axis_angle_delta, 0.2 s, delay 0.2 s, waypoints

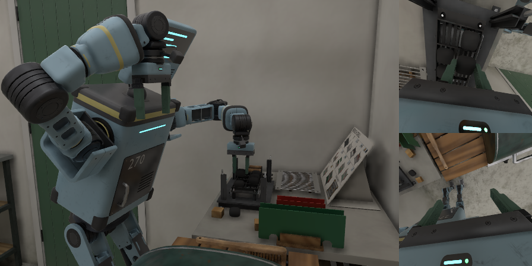R 325 -266 442, 0 0 -100, 0 -100 0, 110. L 379 317 125, 0 -1 -100, -99 -13 0, 40. Base. Camera 772 -968 532, -41 90 -18, 91 41 -2

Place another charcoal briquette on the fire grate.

right position: 0.0 0.0 0.0; rotation: -0.12 0.99 0.05 0.2
left position: 0.0 0.4 -1.2; rotation: 0.97 0.17 0.18 0.3; gripper: 3.7
base: 0.0 0.0 0.0
